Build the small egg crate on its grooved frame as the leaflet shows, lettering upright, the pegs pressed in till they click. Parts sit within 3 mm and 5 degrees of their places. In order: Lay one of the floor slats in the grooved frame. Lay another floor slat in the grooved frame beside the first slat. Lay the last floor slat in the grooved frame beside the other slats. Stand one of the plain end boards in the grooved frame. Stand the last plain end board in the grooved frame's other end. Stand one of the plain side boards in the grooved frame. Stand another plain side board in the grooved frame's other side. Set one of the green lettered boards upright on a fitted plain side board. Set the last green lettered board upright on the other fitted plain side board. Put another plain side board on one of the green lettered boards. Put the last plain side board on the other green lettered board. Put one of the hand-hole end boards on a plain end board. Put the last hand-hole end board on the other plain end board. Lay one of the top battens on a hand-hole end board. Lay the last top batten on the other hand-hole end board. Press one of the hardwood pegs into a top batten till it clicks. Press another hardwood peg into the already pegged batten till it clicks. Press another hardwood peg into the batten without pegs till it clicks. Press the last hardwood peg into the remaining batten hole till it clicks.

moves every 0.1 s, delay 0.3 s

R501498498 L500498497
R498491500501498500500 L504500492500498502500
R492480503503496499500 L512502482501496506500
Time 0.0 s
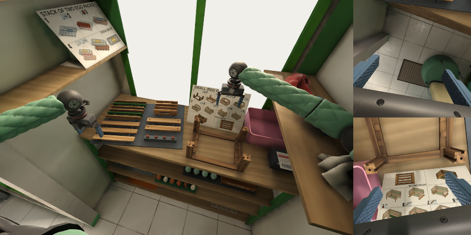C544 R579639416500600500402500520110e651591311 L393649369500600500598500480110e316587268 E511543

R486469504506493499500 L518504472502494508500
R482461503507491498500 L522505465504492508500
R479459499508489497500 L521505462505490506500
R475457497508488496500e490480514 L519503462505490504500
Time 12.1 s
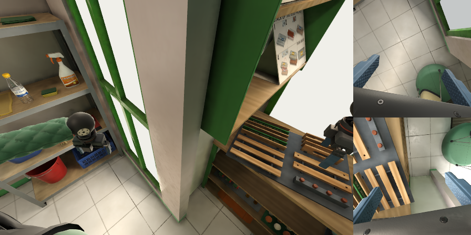C543 R639621320500600496436497423110e697558211 L407653346485598509599514505110e314587266 E511543

B531503516
B526503514
B522502511
B517501508
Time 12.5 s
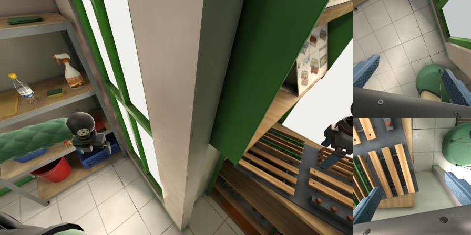C543 R639621319500600496436497423110e697557207 L407653345485598509599514505110e314587264 E511543

B512501506
B507501504
hold
hold
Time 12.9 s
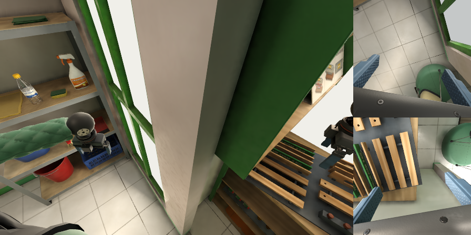C544 R639621319500600495436497423110e698557208 L407653345485599509599514505110e314587264 E511543

hold
hold
hold
hold
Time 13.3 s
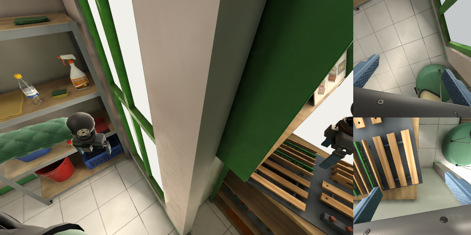C543 R639621319500600496436497423110e698557210 L407653345485598509599514505110e314587265 E511543

hold
hold
hold
R500499498 L499499498
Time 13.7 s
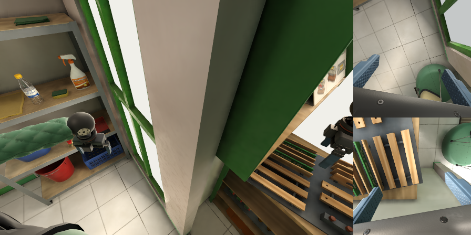C543 R639621320500600496436497423110e698558211 L407653346485598509599514505110e314588265 E511543

R500503499e500505505 L499503498e502509502
R500508499e500511506 L499508499e502514502
R499513500e500516505 L499513499e502520502
R499518499e500519505 L499517499e502524502
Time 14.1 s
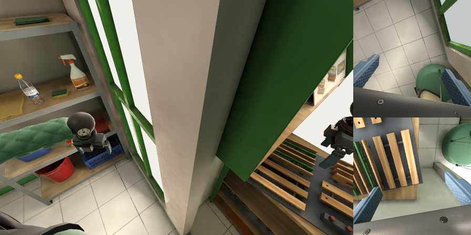C543 R639621320500600496436497423110e698558210 L407653346485598509599514505110e314587265 E511543

R499522499e500521505 L499522499e502527501
R500522499e500521505 L499523498e502527501
R500521499e500522505 L499521498e502526501
R500519498e500522504 L499519498e502526501
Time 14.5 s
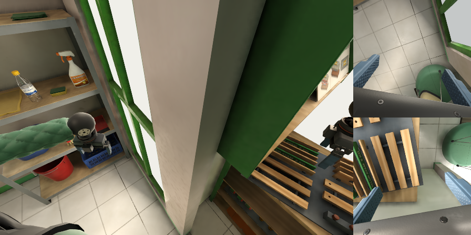C543 R639622320500600496436497423110e698557211 L407653346485598509599514505110e314587265 E511543

R499516498e500519504 L499516499e501523502
R499518499e500520505 L499519498e502525501
R500518499e500520505 L499518498e502525501
R500517499e500520504 L499517499e501524502
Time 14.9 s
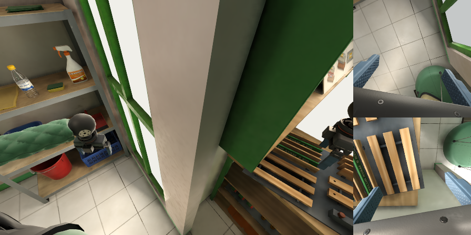C543 R639623320500600496436497423110e698558211 L407654346485598509599514505110e315589265 E511543

R500519499e500522504 L499520499e501526502
R499522499e500524505 L499522499e502528501
R499518499e500521504 L499517499e502524501
R500516498e500518504 L499516498e501522501
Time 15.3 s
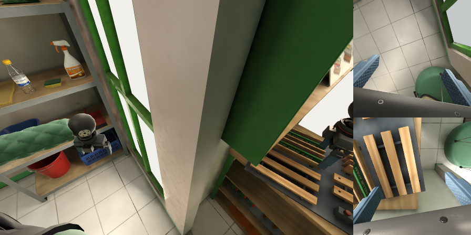C543 R639623320500600496436497423110e698558211 L407654346485598509599514505110e315589265 E511543

R500517499e500519504 L499518498e501524501
R500519499e500522505 L499520498e502526501
R499518499e500520505 L499517499e502523502
R499517499e500519504 L499517499e501523502
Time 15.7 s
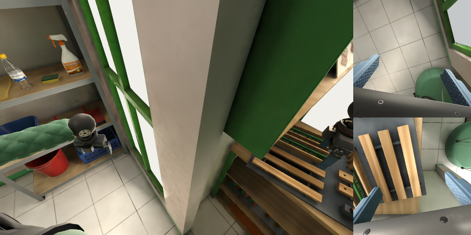C543 R639623320500600496436497423110e698557211 L407655346485598509599514505110e315587265 E511543

R500517499e500521504 L499518499e501524501
R500518499e500522504 L499519498e501525501
R500520499e500522504 L499519499e501526501
R500519499e500523504 L499519499e501527501
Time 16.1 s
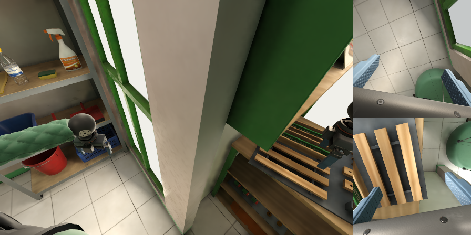C543 R639623320500600496436497423110e698557211 L407654346485598509599514505110e315587265 E511543

R499516499e500522504 L499515499e501523502
R499511499e500518504 L499511498e501518502
R500505499e500510504 L499505499
L499501499
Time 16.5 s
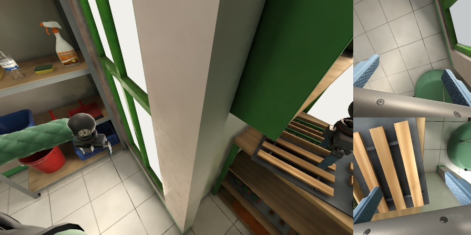C543 R639622320500600496436497423110e698557211 L407654346485598509599514505110e315587265 E511543

hold
hold
hold
hold
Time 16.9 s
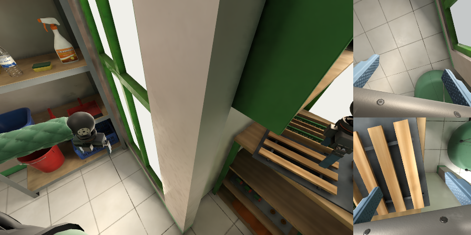C543 R639621320500600496436497423110e698558211 L407652346485598509599514505110e314588266 E511543

E494499
E475497
E446494
E414491
E385488
E362485
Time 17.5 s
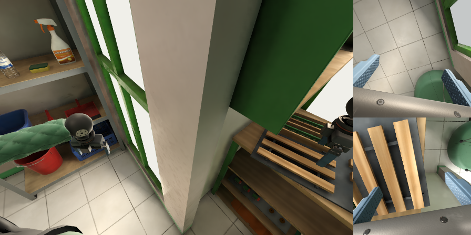C543 R638621322500600496437497422110e698558213 L406653345485598509599514507110e314588263 E510543

E347484
E341483
E346484
E361485
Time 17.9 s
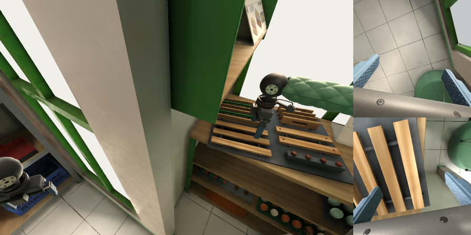C541 R582623371502600496477497403110e683559299 L363654290483598501586514549110e316589177 E484540

E383487
E412490
E447494
hold
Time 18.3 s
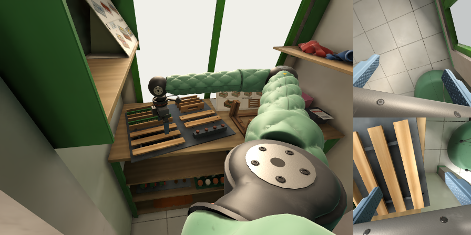C537 R487624390504600498536497407110e610561387 L350656200485598492544514589110e374591080 E450537

hold
hold
hold
hold
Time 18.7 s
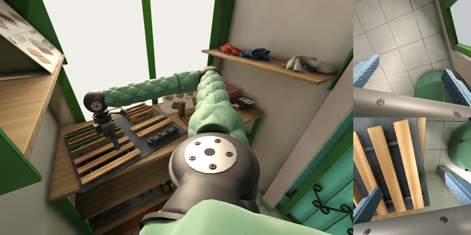C534 R427625372504600500568497426110e543562415 L369657146489598487508514599110e436592043 E429534

hold
R497503497500502502460
R493507495500504504460
R493509495500503503460
R496508497500502502471
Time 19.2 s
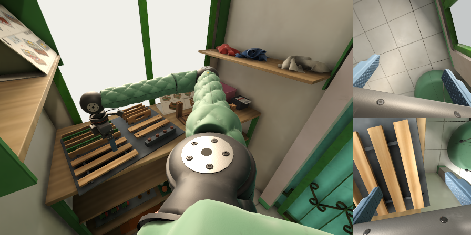C534 R425626372504600500568497427110e541562416 L370657145489598486507514599110e438592043 E428534

R499505499
hold
hold
hold
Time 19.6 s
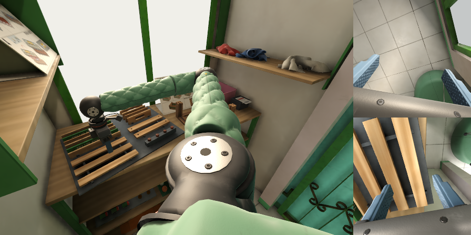C534 R422629370500600500565499424070e539563416 L370657145489598486507514599110e438592043 E428534

hold
hold
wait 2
R500499500
hold
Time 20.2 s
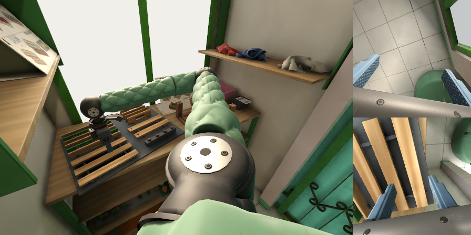C534 R422630370500600500565500424058e539563416 L370657145489598486507514599110e438592043 E428534

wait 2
R499515498
R497532496501499500500
R496539495
R496537495
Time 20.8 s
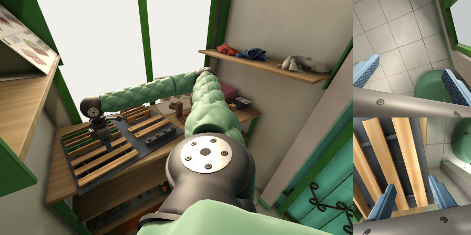C534 R422630370500600500565500424058e539563416 L370657145489598486507514599110e438592043 E428534

R497531497
R499524498500499500500
R500518498
R501515498
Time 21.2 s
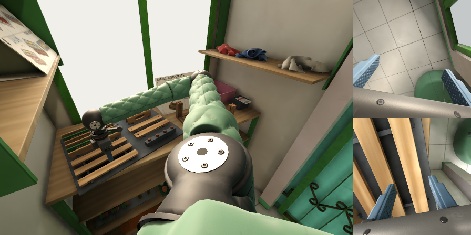C534 R420643369501600500566500425058e534567416 L370657145489598486507514599110e438592043 E428534

R501517500e493502501
R500519500
R500514500
R501509499
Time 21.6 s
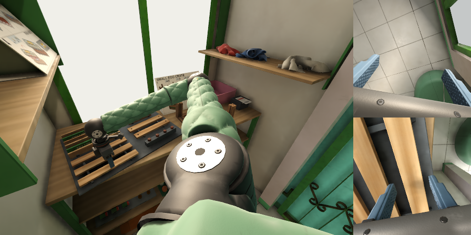C534 R419655368501600500566500425058e532570416 L370657145489598486507514599110e438592043 E428534

R501504500
hold
hold
R501498499500500500460
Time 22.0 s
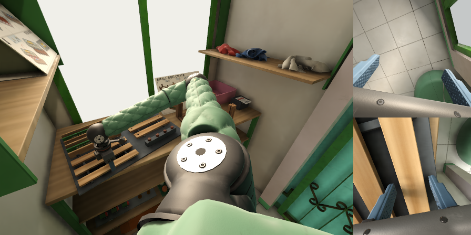C534 R419661368501600500566500425058e530570417 L370657145489598486507514599110e438592043 E428534

R501499499500500500460
R501499500500500501460
R501499500500500501490
R501499500500500500490
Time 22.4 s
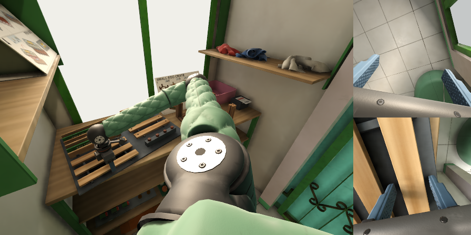C534 R419662368501600500566500425055e530571417 L370657145489598486507514599110e438592043 E428534

R500499499500500500490
hold
R501499500
hold
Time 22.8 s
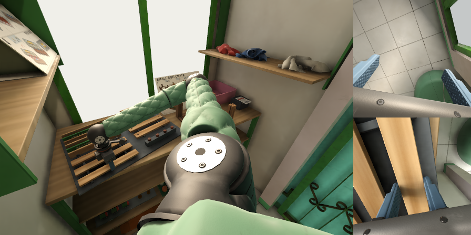C534 R419662368500600501566500425039e530571417 L370657145489598486507514599110e438592043 E428534

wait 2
R501487499
R501473500
R502460501
R504451503
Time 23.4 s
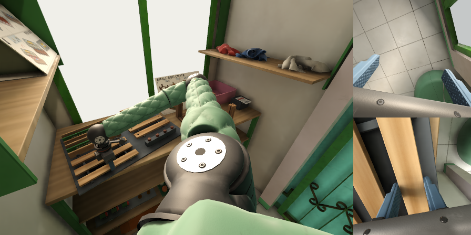C534 R419662368500600501566500425039e530571417 L370657145489598486507514599110e438592043 E428534

R509444508
R517443516500501500500
R528451527
R537463536500501500500
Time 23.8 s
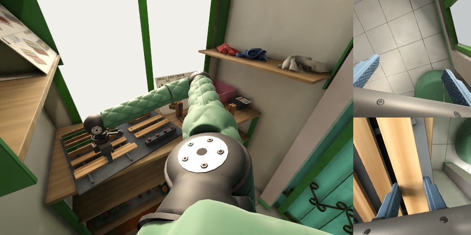C534 R420649368500600501566501425039e534567416 L370657144489598486507514599110e438592042 E428534

R543480542500502499500
R546491545500502499500
R546497545500502500500e551491482
R547498547500503500500e549494480
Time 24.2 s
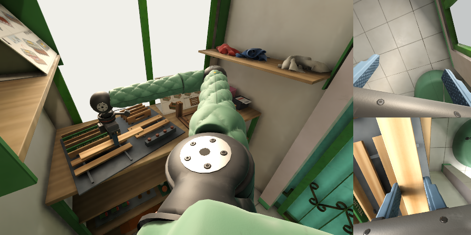C534 R429628377500600501566501425039e552560413 L370657145489599487507514599110e438592043 E428534

R547499547
R546499545500502500500
R547499545501503500500
R547498546501503500500e534493479
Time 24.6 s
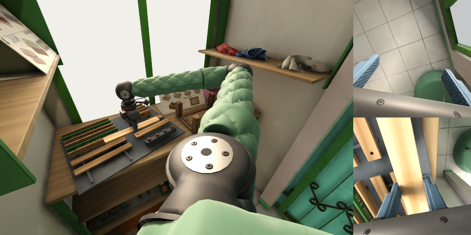C534 R450624399500600500563500422039e576555405 L370657145489599487507514599110e437592043 E428534

R547498546e528496481
R547498546500502500500e525495482
R546498545501503500500e521495484
R546498545501503499500e518496486
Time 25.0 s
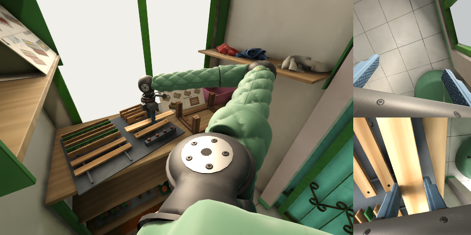C534 R468624416500600500560500420039e593551395 L370657145489598486507514599110e437592043 E428534

R546497545501503499500e515497488
R547498545501503500500e513498489
R546498544501502500500e510498491
R546498544500502500500e508499493
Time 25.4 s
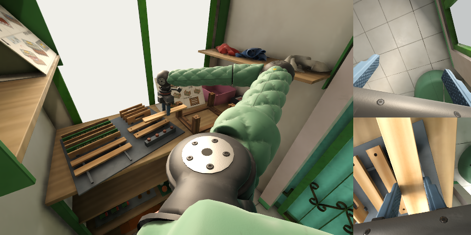C534 R490624439500600500557500418039e603549387 L369657145489598486507514599110e437592043 E428534

R545497544500502500500e503499497
R547498546501503499500e501499499
R546498545501503499500e499502501
R546497544501502500500e497501503
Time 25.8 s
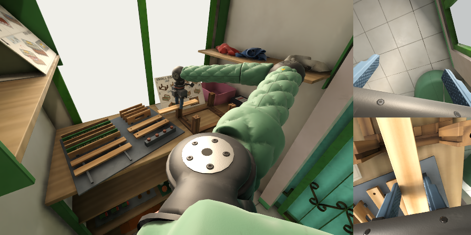C534 R508624457500600500554500416039e608548382 L369657145489598486507514599110e437592043 E428534

R546498543501502500500e495504505
R541499540
R535501534501501499500
R528502527501501499500
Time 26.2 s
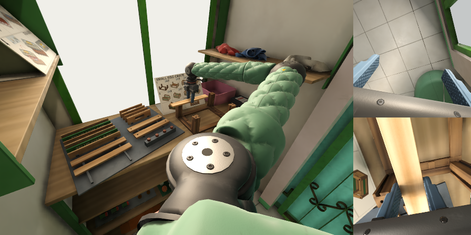C534 R531624479500600500551500414039e608548382 L369657144489598486507514599110e437592043 E428534

R518503518
R511504510
R505503504
hold
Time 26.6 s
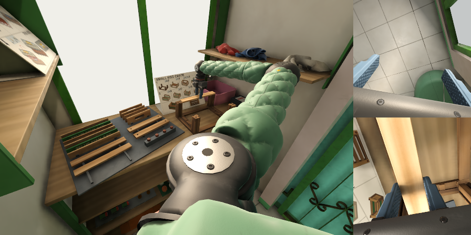C534 R546625494500600500549500413039e605550385 L369657144489598486507514599110e437592042 E428534

hold
hold
hold
hold
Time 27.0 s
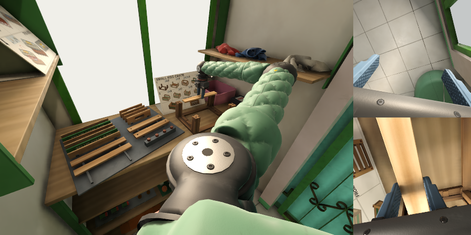C534 R549627498501600500549500413039e604550386 L369657144489598486507514599110e437592042 E428534

R500497498
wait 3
R501512498500501500500
R501528497
R501538497e494510506
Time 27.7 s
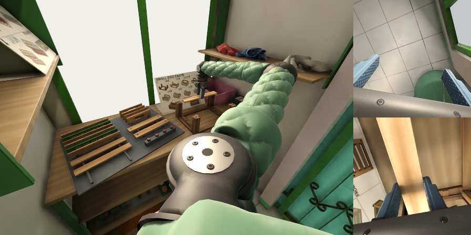C534 R549627497501600500549500413039e604550386 L369657144489598486507514599110e437592042 E428534

R501542498e494512505
R501543499
R501539499
R500534499
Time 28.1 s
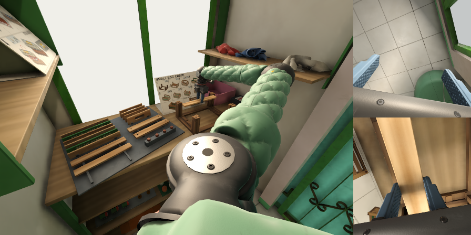C534 R549638497501600500548500412039e602552387 L369657144489598486507514599110e437592042 E428534

R500527499
R501518498
R500512498
hold
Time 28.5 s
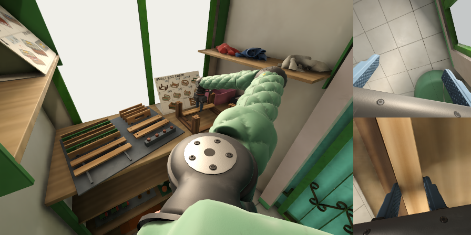C534 R549656497501600500548500412039e598556390 L369657144489598486507514599110e437592042 E428534

R501501499
hold
hold
R500498499500500500500
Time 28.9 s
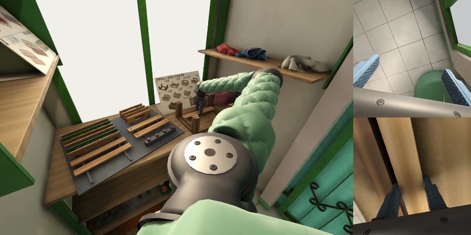C534 R549662497500600500549500413039e597557391 L369657144489598486507514599110e437592042 E428534

L501499499
hold
hold
hold
hold
